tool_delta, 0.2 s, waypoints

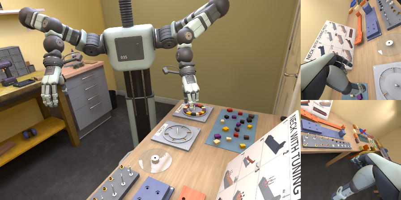R -355 253 603, 0 100 0, 1 0 -100, 81, tips 13 -10 103, 18 89 104, 3 90 105, -11 90 102. L 122 348 650, 0 100 0, -11 0 99, 37, tips 13 -5 104, 13 -73 105, 5 -37 62, -9 -34 55. Base. Camera 526, -4 43 90, 100 9 0

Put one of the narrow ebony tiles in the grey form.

R500501500 L454522520500500494485t500488500i500511500m500500500r500500500 B500500500
